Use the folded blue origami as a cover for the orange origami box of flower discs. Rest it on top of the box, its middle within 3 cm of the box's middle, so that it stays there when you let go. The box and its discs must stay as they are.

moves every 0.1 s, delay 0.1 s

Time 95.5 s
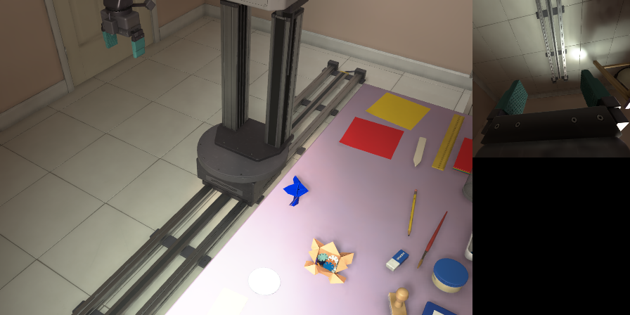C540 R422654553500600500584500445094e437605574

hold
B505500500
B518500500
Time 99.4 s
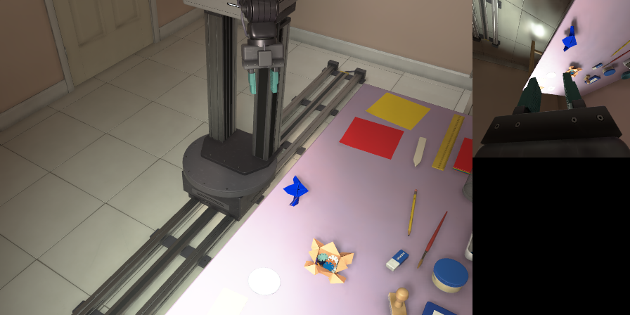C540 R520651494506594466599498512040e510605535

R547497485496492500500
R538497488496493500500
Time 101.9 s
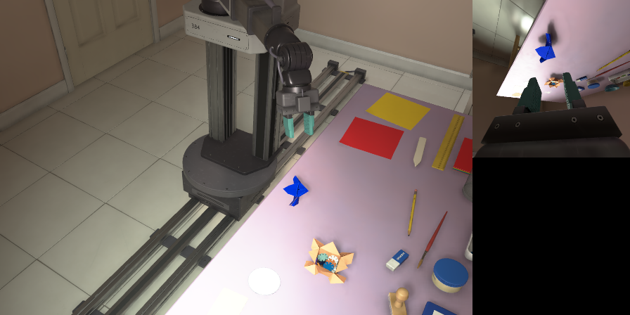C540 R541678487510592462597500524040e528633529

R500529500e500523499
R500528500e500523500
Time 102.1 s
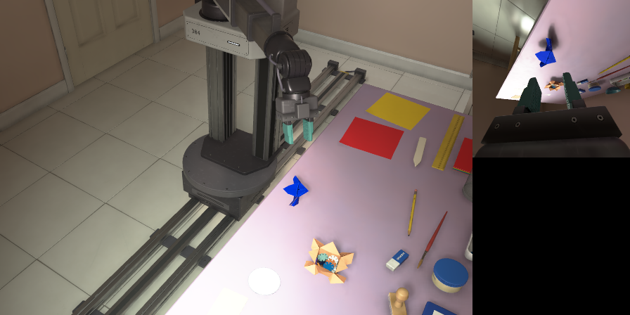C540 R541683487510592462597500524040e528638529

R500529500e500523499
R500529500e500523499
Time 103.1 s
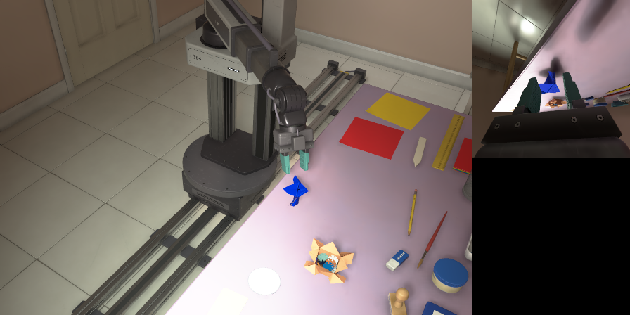C540 R541708487510592462597500524040e528663529

R500514500e500514501
R500507500e500507500
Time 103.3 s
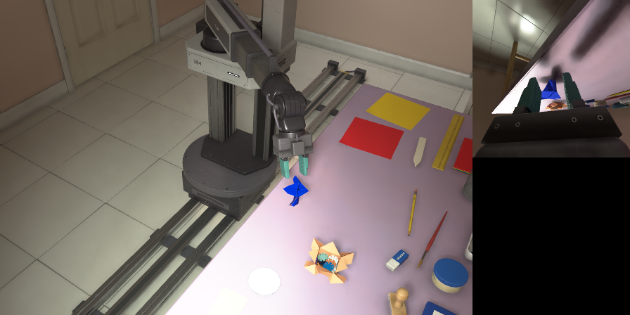C540 R541712487510591461597500524040e528668530

hold
hold
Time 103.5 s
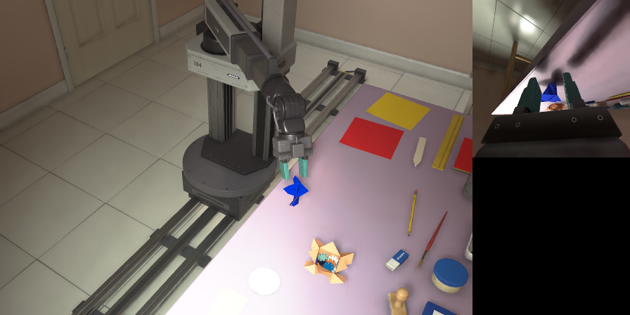C540 R541714487510591460597500524040e528669530

hold
R504498494498500500466
R507497488497500499500
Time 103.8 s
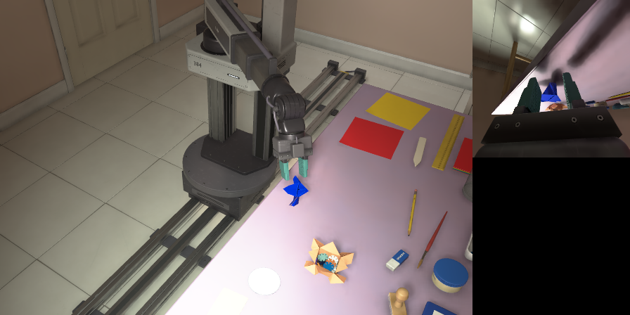C540 R541714487510591460597500524040e528669530

R505498490
R502499496
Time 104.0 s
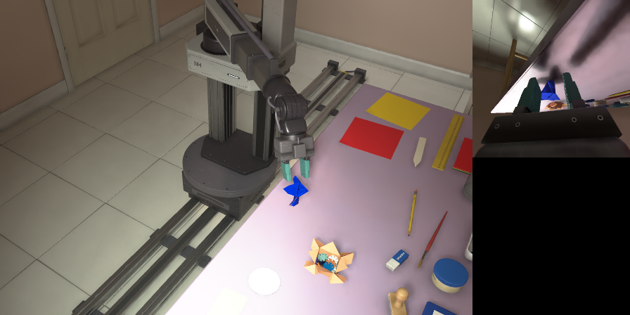C540 R542713484510590458597500524040e529669528

hold
hold
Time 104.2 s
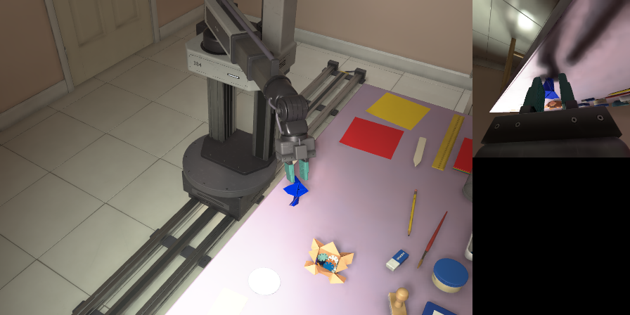C540 R543713483511590458597500524023e530669527

hold
hold
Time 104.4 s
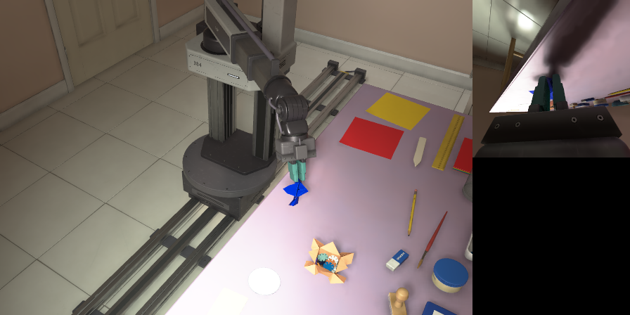C540 R543713483511590458597500524005e530669527

hold
hold
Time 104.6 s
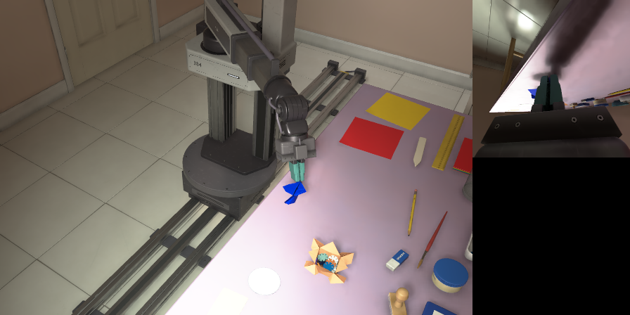C540 R543713483511590458597500524003e530669528

hold
R500498500
R500492500e500492501
R500485500e500485501
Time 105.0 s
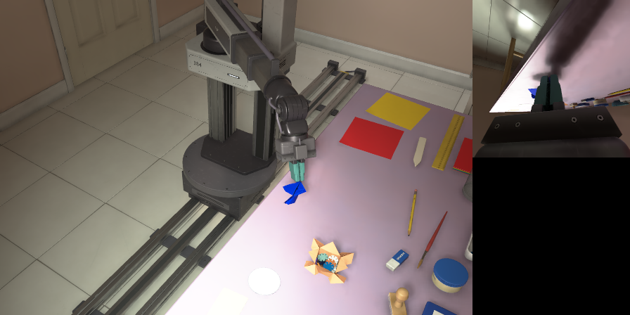C540 R543713483511590458597500524003e530669527

R500482500e500483501
R500487500e500487501
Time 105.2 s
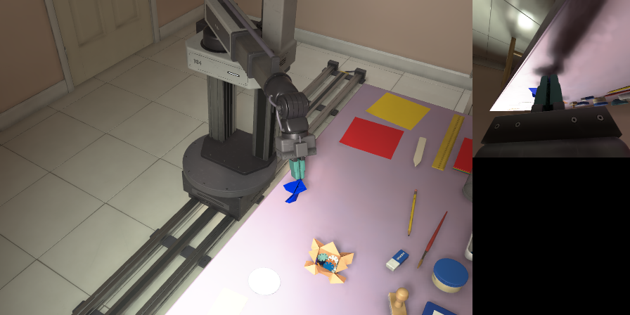C540 R543711483511590458597500524003e530666527

hold
hold
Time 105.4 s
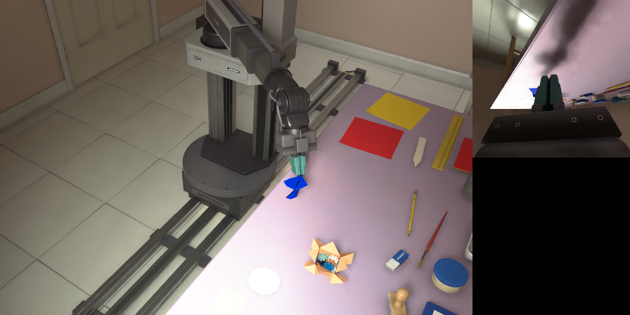C540 R543707483511590458597500524003e530663527

hold
hold
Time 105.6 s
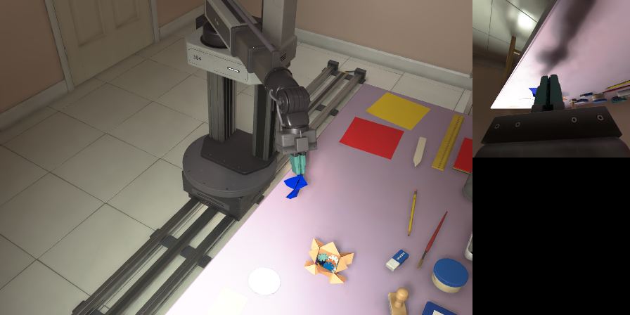C540 R543707483511590458597500524003e530663527

R502495490494500499500
R505491478489500497500
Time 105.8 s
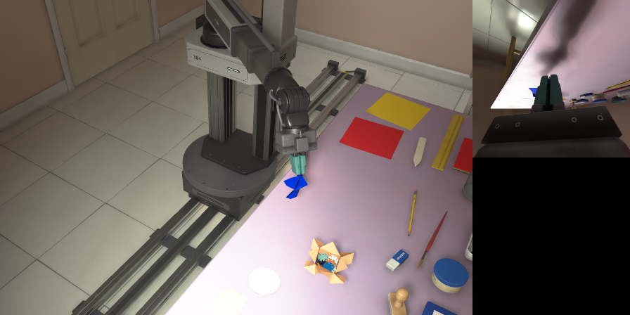C540 R543707483511590458597500524003e530663527

R509489465488500497500
R511490456489500497500
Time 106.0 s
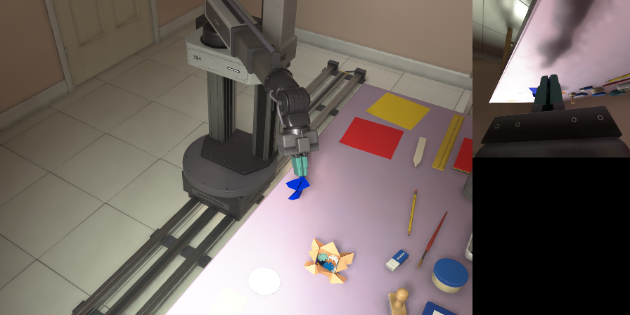C540 R544705478513585450597500524003e530663527

R512493452492500498500
R512495450495500499500
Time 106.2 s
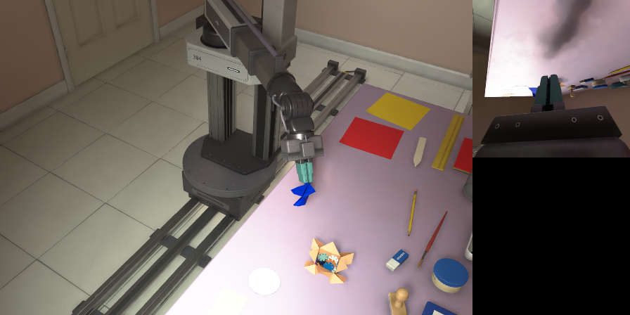C540 R546703468514582444597500524003e531663521

R512497450
R512498450
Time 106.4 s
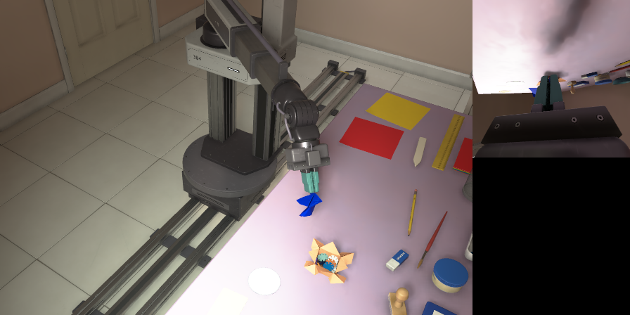C540 R549702458514580442597500524003e534663512

R512499451499500499500
R512499451
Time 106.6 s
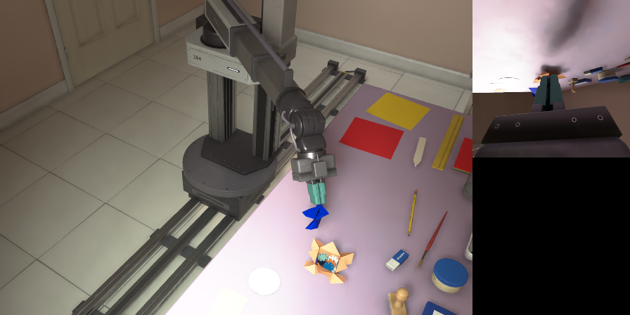C540 R551702450514580442597500524003e536663502

R510501458500500500500
R508502466502500501500
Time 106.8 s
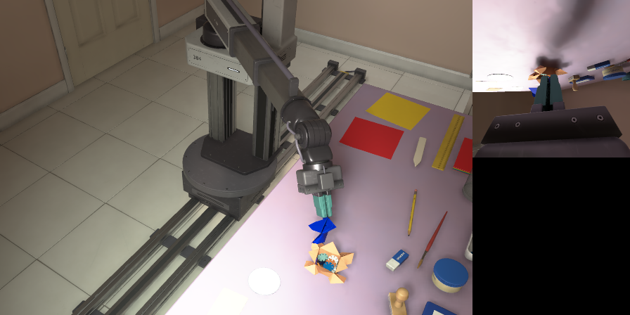C540 R554702437515580441597500524003e538663492

R506504476505500502500
R504507485507500502500
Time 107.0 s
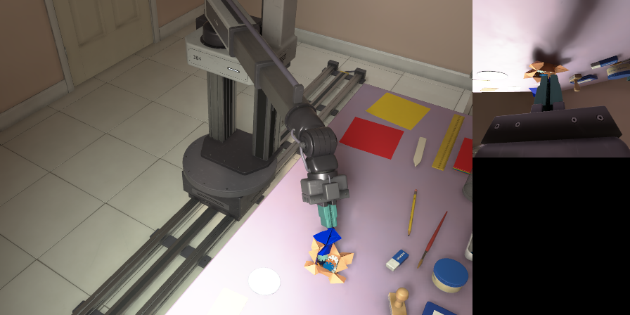C540 R555702431514581443597500524003e540663484

R502508493508500502500
R500507498507500502500
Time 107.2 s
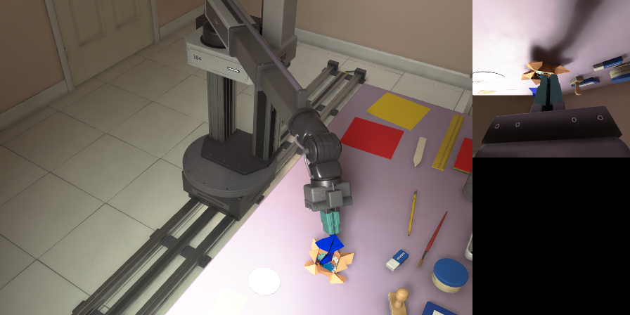C540 R556704428513584448597500524003e542663478

R500505500506500502500
R500503500504500501500
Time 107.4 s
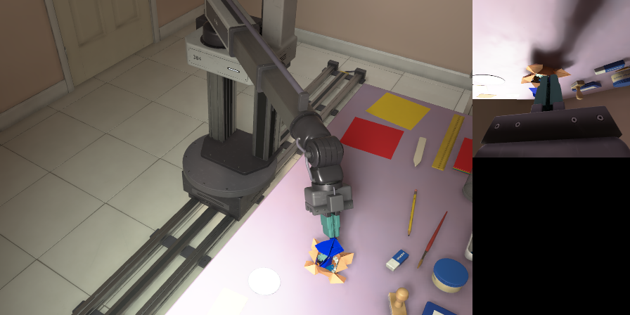C540 R556705428512587452597500524003e542663476

hold
hold
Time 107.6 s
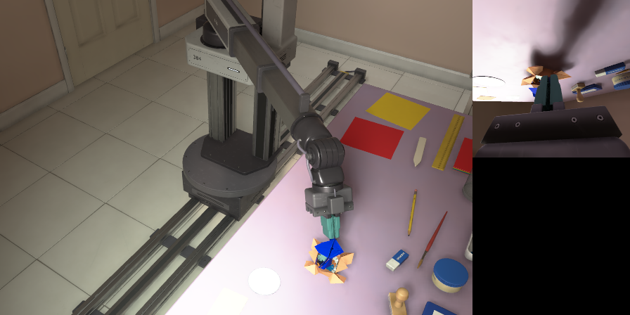C540 R556706428511588454597500524003e543663474

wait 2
R500500500500500500537
hold
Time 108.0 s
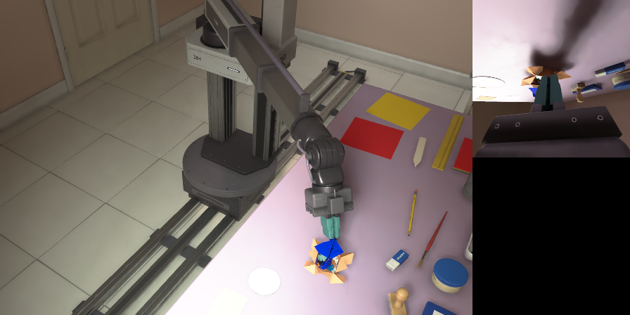C540 R556706428511588454597500524003e543663474

hold
hold
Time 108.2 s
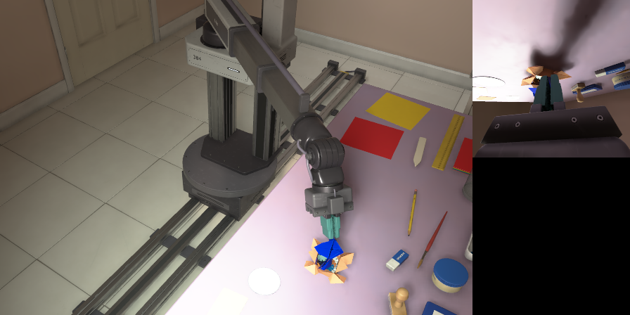C540 R556706428511588454597500524004e543663474

hold
hold
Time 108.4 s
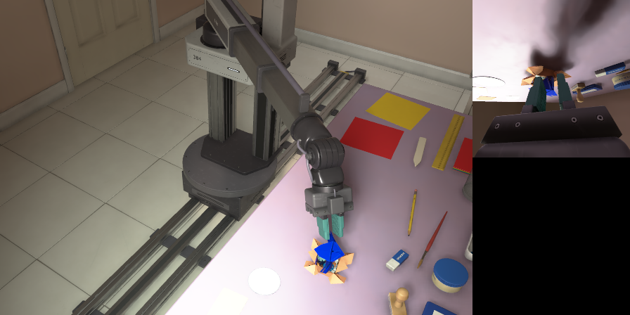C540 R556706428511588454597500524027e543663474

hold
hold
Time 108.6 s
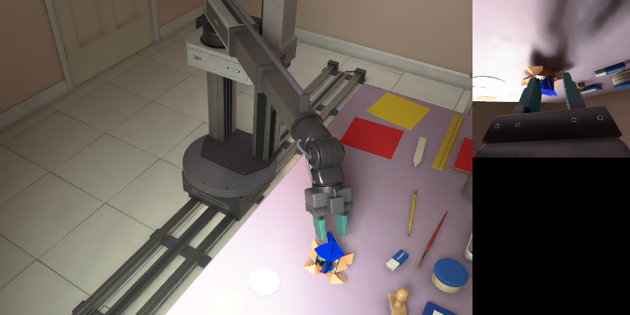C540 R556706428511588454597500524040e543663474

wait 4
R500495500e500495499
R500488500e500487499
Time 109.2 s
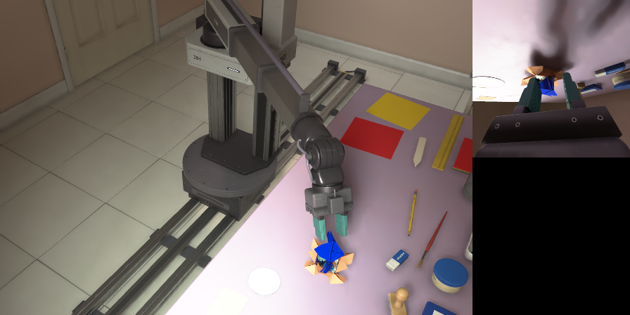C540 R556706428511588454597500524040e543663474

R500479500e500481500
R500473500e499477502
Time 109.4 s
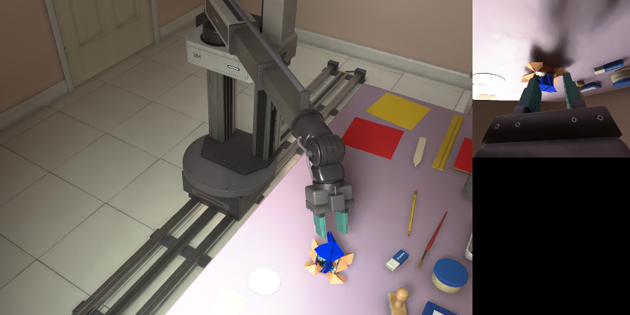C540 R556703428511588454597500524040e543661474

R500470500e499476502
R500472500e499477501
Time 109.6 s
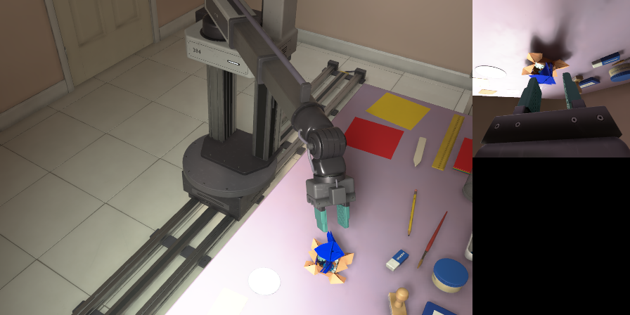C540 R556697428512588453597500524040e543656474

R500472500e500477501
R500474500e500477499
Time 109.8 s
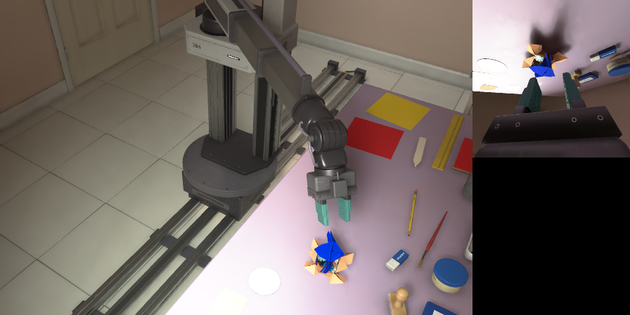C540 R556692428512587453597500524040e543651475

R500480500e501479497
hold
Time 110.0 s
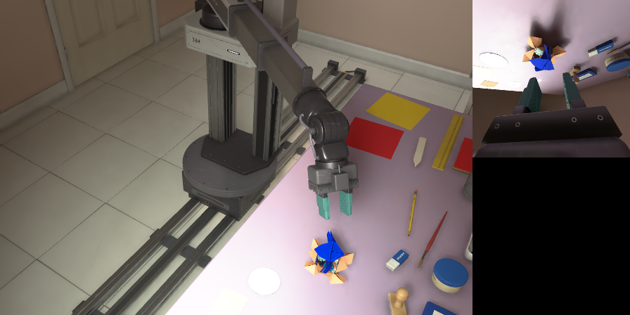C540 R556687428512588453597500524040e543646475

hold
hold
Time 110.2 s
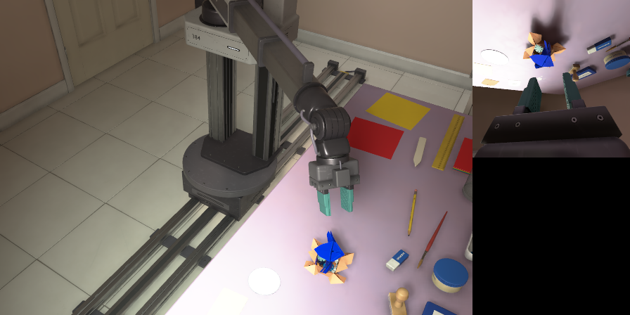C540 R556686428511588454597500524040e543643474

hold
hold
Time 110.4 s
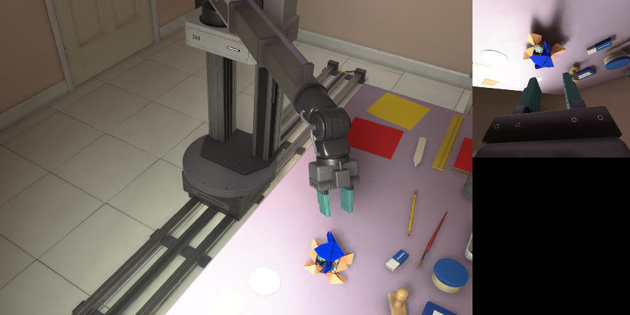C540 R556686428511588454597500524040e543643474

hold
hold
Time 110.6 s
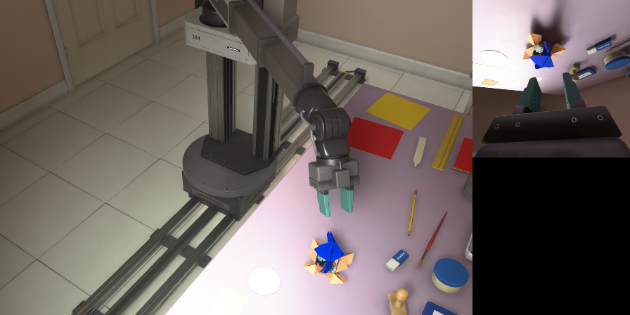C540 R556686428511588454597500524040e543643474

hold
hold
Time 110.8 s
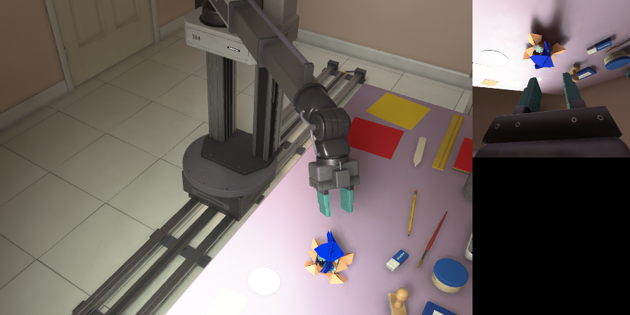C540 R556686428511588454597500524040e543643474

hold
hold
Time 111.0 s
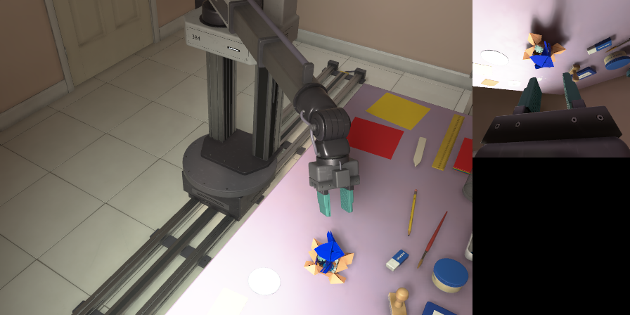C540 R556686428511588454597500524040e543643474

done
